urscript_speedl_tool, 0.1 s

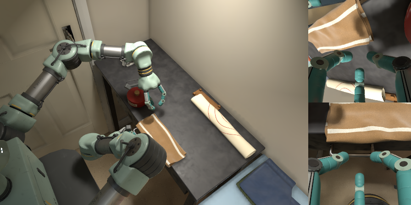R -73 890 461, 56 70 45, 20 41 -89, 43, tips 0 -30 147, 25 15 147, -26 15 147. L 16 809 603, 25 89 -39, -56 46 69, 30, tips 0 23 147, 19 -11 147, -20 -11 147. Base. Camera 1732, 1 80 60, 100 -2 0

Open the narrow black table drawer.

speedl(in_tool([-0.068, 0.001, 0.091, -0.01, 0.12, -0.04]), a=5) # right
rq_move(178) # right
set_thumb([0.000, 0.000, 0.000]) # right
set_index([0.000, 0.000, 0.000]) # right
set_middle([0.000, 0.000, 0.000]) # right
speedl(in_tool([0.000, 0.000, 0.000, 0.00, 0.00, 0.00]), a=5) # left
rq_move(202) # left
set_thumb([0.000, 0.000, 0.000]) # left
set_index([0.000, 0.000, 0.000]) # left
set_middle([0.000, 0.000, 0.000]) # left
set_base([0.000, 0.000, 0.00])
